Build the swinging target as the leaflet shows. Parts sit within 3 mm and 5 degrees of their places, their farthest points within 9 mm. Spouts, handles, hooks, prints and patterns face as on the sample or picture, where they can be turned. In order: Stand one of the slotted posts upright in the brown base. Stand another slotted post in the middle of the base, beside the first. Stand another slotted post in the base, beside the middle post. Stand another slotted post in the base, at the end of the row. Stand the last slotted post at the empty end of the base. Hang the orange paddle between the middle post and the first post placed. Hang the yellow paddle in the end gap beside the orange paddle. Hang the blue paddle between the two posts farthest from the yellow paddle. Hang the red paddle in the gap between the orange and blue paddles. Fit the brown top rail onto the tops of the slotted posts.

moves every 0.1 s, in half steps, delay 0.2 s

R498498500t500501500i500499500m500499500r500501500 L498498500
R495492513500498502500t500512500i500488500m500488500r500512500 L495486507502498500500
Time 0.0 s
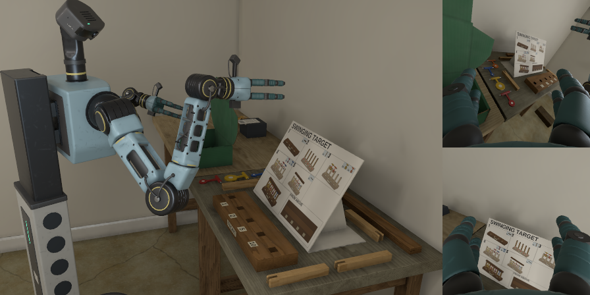C519 R531560547579516559561483423111t519434631i519566631m481566631r481434631e463622499 L455603657588516455464462415112t519566631i519434631m481434631r481566631e339628669

R491484535500494508500 L491468516504494501500
R483482567499490515500t500511500i500489500m500489500r500511500 L484448540511484504500
R477490598496486521500t500510499i500490499m500490499r500510499 L473434567518476507500
R471504622495484525500t500511500i500490500m500490500r500510500 L464424587523468514500
R468518635493482526500t500511500i500489500m500489500r500511500 L458418598524462518500
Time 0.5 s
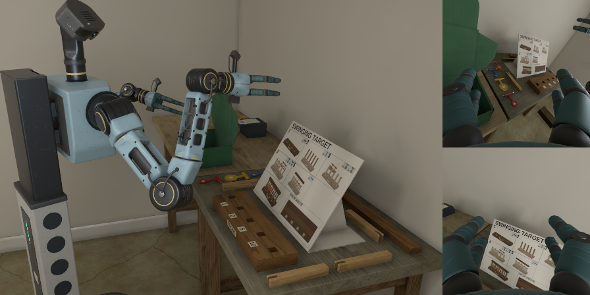C519 R529558556575522563566487426088t519448631i519552632m481552632r481448632e468616497 L453597662590520463471465411112t519566631i519434631m481434631r481566631e338624673

R467530639491482526500t500512500i500489500m500489500r500511500 L456410598525458522500
R467538641489480525500t500512500i500489500m500489500r500511500 L457402590525456524500e494406562
R468546637486482523500t500512500i500489500m500489500r500511500 L462400575527456521500
R471554632486482521500t500512500i500489500m500489500r500511500 L471402559525458515500
R472562628484484520500t500505500i500488500m500488500r500512500 L480422543522466508500
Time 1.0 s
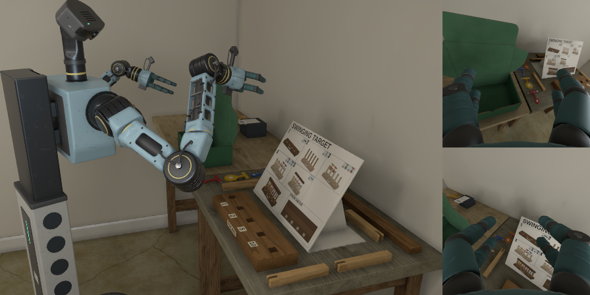C519 R523564584562539568576495435054t519467631i519537631m481537631r481463631e478598495 L445579682592538493501480402112t519566631i519434631m481434631r481566631e335607685

R472568628483482518500t500505500i500493500m500493500r500507500 L486446533517476503500
R469574629478482514500t500504500i500494500m500494500r500506500 L490470522510486500500
R466580627478482513500t500504499i500495499m500495499r500505499
R467586621474482511500t500511497i500484495m500484495r500517495
R468594615474482511500t500505499i500492498m500492498r500508498
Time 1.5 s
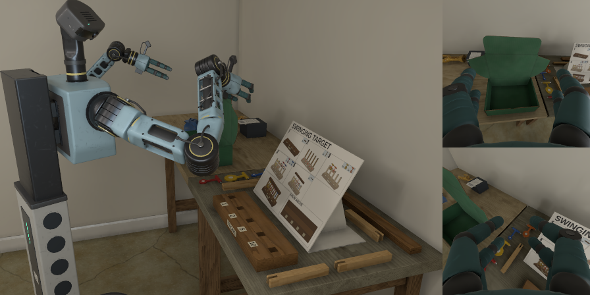C519 R518579610549555568583496444033t519476631i519526631m481526631r481474631e488596513 L442569689590541513518491402112t519566631i519434631m481434631r481566631e336597690

R472600604471482510500t500498501i500501501m500501501r500499501 L498498498
R475604591471484510500r500493502
R479592569475486507500t500496501
R483578550478488504500
R487552529486492503500
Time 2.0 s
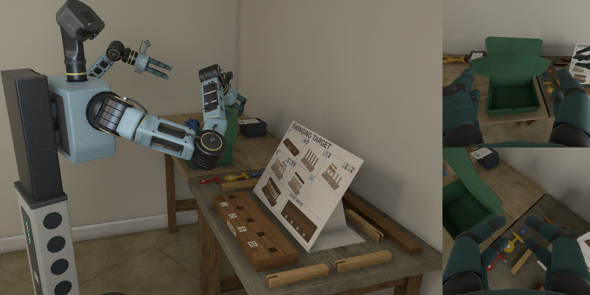C519 R513599630537571560589493454029t519477631i519522631m481522631r481478631e490601532 L442568690590541514519491402112t519566631i519434631m481434631r481566631e336597690

R493528514i500501500m500501500
hold
hold
R498500498
hold
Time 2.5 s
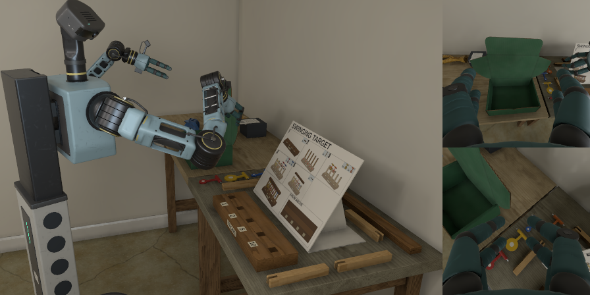C519 R511606634534575557590491458030t519477631i519524631m481524631r481477631e489602536 L442568689590541513518491402112t519566631i519434631m481434631r481566631e336597690

hold
hold
R497498496 L499498496
hold
L497498496
L497498496
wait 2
R500496498
R500490498e502488500 L500492498e502494500
R500480498e502476500 L500480498e502484500
R499466496e500462500 L497466496e502468500
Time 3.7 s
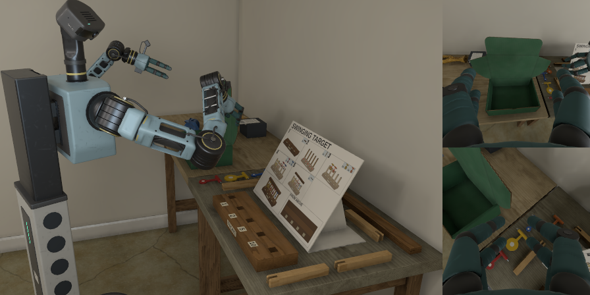C519 R511606634534575557590491458031t519477631i519524631m481524631r481477631e489602536 L442568689590541513518491402112t519566631i519434631m481434631r481566631e336597690

R497452496e500452502 L497450496e502454500
R497438496e501444504 L497438496e505444503
R498432498e501440506 L498432498e509440504
R500434498e501442506 L500436498e507442503
R500440498e501442504 L500440498e504444501
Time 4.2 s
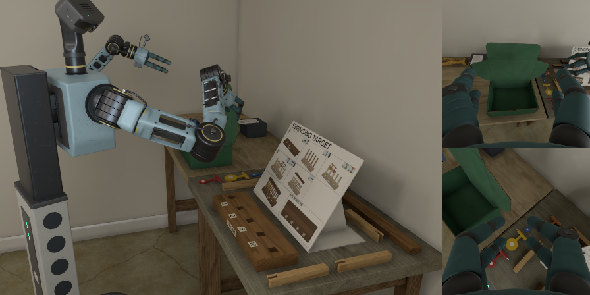C519 R511597634534575557590491458031t519477631i519524631m481524631r481477631e489592536 L442560689590541513518491402112t519566631i519434631m481434631r481566631e337588690

R500444498e500444502 L499444496e502444500
R500444498e500444502 L497442496e502444500
R497442496e500444502 L497442496e502444500
R497442496e500444502 L498442498e502444500
R498444498e500444502 L500444498e502446500
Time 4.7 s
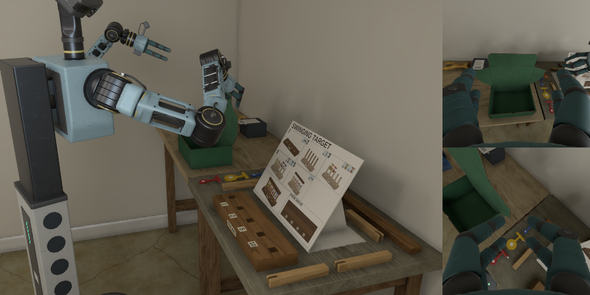C519 R511585634534575557590491458031t519477631i519524631m481524631r481477631e489581536 L442547689590541513518491402112t519566631i519434631m481434631r481566631e337576690

R500446498e500444502 L500446498e500446500
R500446498e500446502 L499448496e500448500
R499446496e500448502 L497446496e500448500
R499448496e498450502 L497448496e502450500
R498446498e498448502 L498446498e502448500
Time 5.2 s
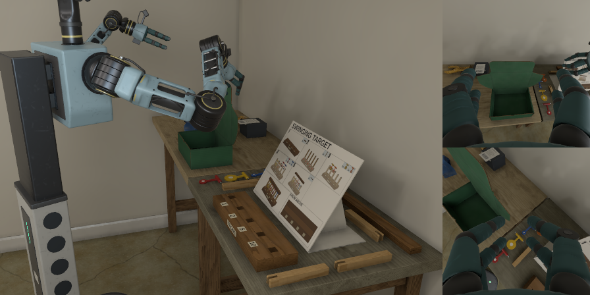C519 R511574634534575557590491458031t519477631i519524631m481524631r481477631e489569536 L442536689590541513518491402112t519566631i519434631m481434631r481566631e337565690

R498450498e498446500 L500450498e500448498
R498456498e498450498 L500456498e495452497
R499470496e500464498 L499470496e495466497
R499484496 L497484496e498482498
hold
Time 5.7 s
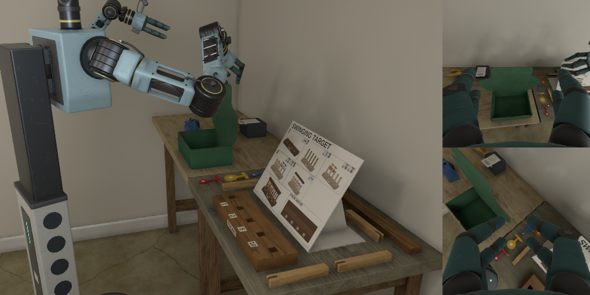C519 R511564634534575557590491458031t519477631i519524631m481524631r481477631e489560535 L442527689590541513518491402112t519566631i519434631m481434631r481566631e336555690

hold
hold
B501498501
B503493504
B506485509
B509476515
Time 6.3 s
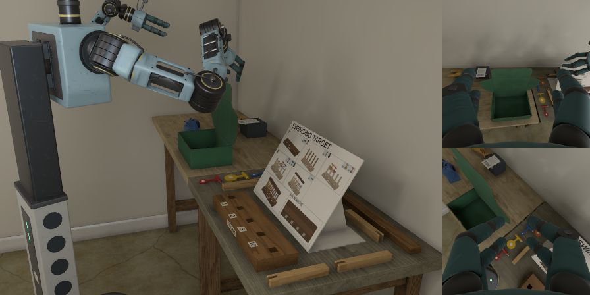C519 R511563634534575557590491458031t519477631i519524631m481524631r481477631e490559535 L442526689590541513519491402112t519566631i519434631m481434631r481566631e337554689

B513468520
B517461524
B520454528
B522448532
B524443535
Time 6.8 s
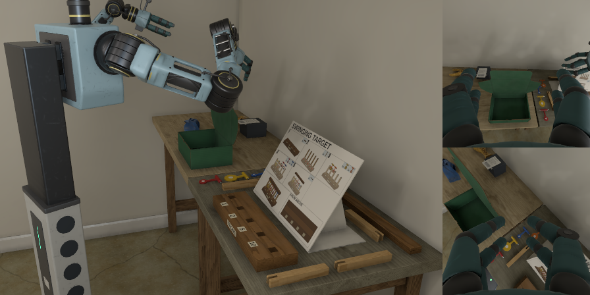C519 R522563634530575559593491464031t519477631i519524631m481524631r481477631e509559535 L449525685589541520525491404112t519566631i519434631m481434631r481566631e345554676

B526440537
B527437539
B528435540
B528435540
B528435540
